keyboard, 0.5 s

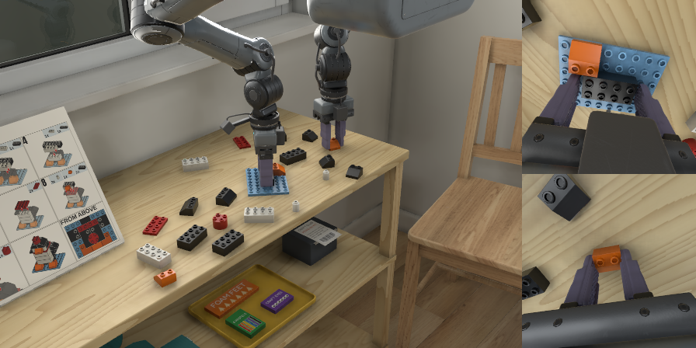R 170 701 1500, 1 100 0, 91 -1 41, 30. L -10 694 1318, -1 100 -1, 7 -1 -100, 72. Base. Camera 719, -1 47 88, 100 3 0

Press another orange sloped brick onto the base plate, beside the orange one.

R> a13 r24 s19 q8 x30 L> a10 r31 s16 q5 x26
